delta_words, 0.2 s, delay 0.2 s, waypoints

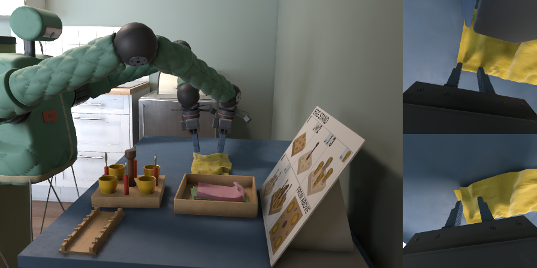R 81 378 1449, -14 99 0, 0 0 -100, 35. L -12 378 1449, 17 99 0, 1 0 -100, 35. Base. Camera 419, 0 22 98, 100 -2 0

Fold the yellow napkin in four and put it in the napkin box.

R left 4 down 10 near 2 tipleft 1 L down 10 near 2 B500499500
